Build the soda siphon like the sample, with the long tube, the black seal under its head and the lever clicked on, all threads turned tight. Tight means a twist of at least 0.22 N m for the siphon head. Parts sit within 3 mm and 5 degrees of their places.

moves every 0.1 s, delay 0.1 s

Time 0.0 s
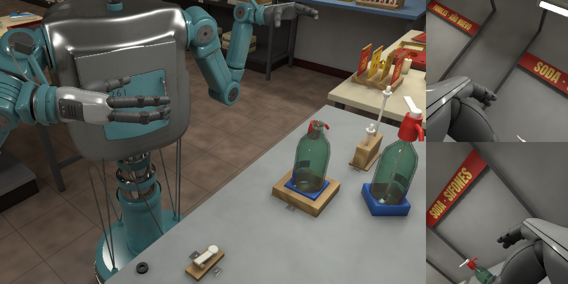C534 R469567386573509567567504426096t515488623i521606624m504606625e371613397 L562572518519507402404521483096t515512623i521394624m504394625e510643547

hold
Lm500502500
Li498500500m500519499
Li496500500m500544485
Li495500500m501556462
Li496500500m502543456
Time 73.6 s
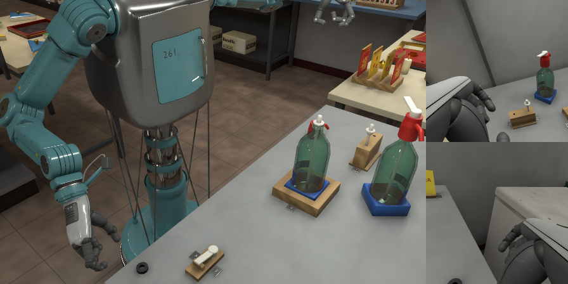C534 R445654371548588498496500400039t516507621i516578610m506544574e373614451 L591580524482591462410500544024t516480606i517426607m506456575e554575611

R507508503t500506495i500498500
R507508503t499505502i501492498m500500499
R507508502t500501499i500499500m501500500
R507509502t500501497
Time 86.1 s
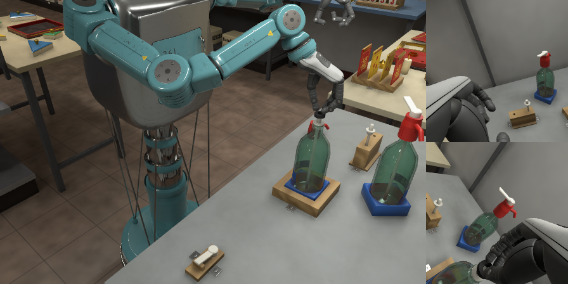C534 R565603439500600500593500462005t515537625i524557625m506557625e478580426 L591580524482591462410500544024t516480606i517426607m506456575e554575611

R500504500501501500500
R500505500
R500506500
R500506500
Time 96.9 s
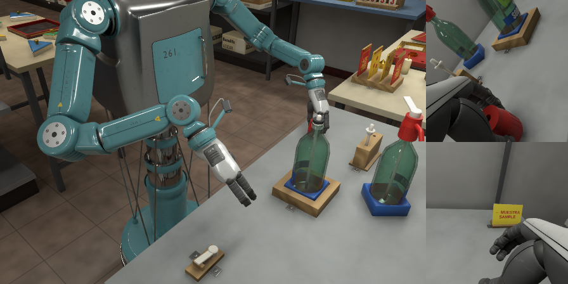C534 R517633398548587513526500403039t515520624i524574625m507574625e416610416 L589663513500600500469500595034t515480624i524431626m506431625e544608596

L498467489500497500500
L496462478500493500500
L494459470500490500500
L494458466500489500500
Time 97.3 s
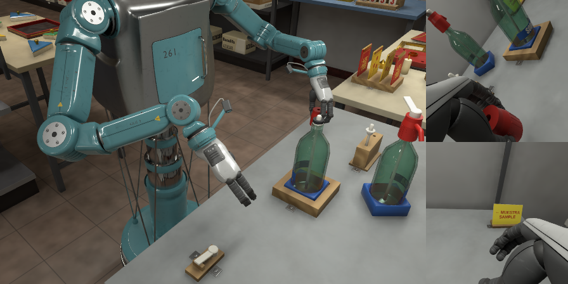C534 R517633398548587513526500403039t515520624i524574625m507574625e416610416 L588648507500600500463500593034t515480624i524431626m506431625e547606595

L494457465500489500500
L493457465500489500500
L493457465500489500500
L494458465500489500500
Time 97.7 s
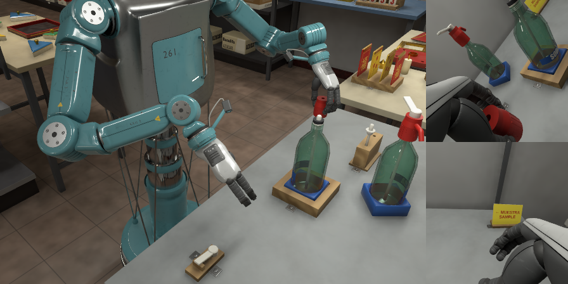C534 R517633398548587513526500403039t515520624i524574625m507574625e416610416 L584631493500600500449500586034t515480624i524431626m506431625e553608581

L494458465500489500500
L493458465500489500500
L493458465500488500500
L493459464500488500500
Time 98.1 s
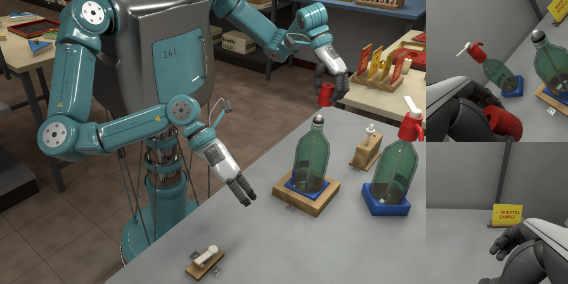C534 R517633398548587513526500403039t515520624i524574625m507574625e416610416 L581613478500600500435500576034t515480624i524431626m506431625e559605560

L493460462499488499500
L492463460499487499500
L492468456500486500500t501475493
L491475452500485500500e492468448
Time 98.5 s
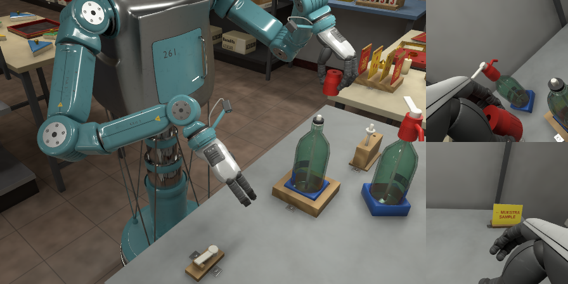C534 R517633398548587513526500403039t515520624i524574625m507574625e416610416 L578597462500600500422500563034t515480624i524431626m506431625e561596537

L490486451500485499500e493465458
L491497453500485499500e494464466
L493504460499487500500e493470473
L495505471499491500500e494478482
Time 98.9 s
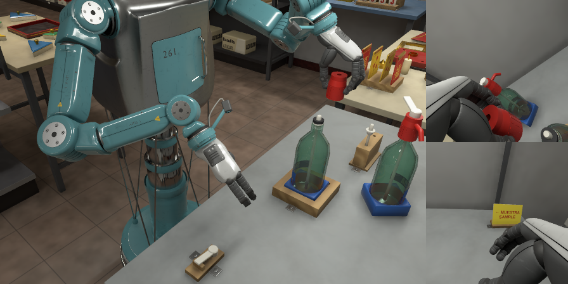C534 R517633398548587513526500403039t515520624i524574625m507574625e416610416 L574592442500600501410500544034t515480624i524431626m506431626e558581517

R500500500 L497504484499495500500e496487490
L499502494499498500500e499495497
hold
hold
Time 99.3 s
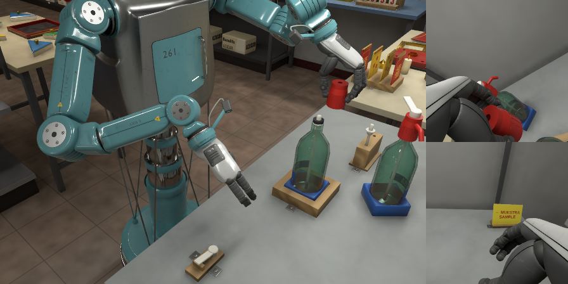C534 R517633398548587513526500403039t515520624i524574625m507574625e416610416 L573593436500600500407500538034t515480624i524431626m506431626e556575512

hold
L495505502e502502503
L489511505e505502507
L483517507e507502510
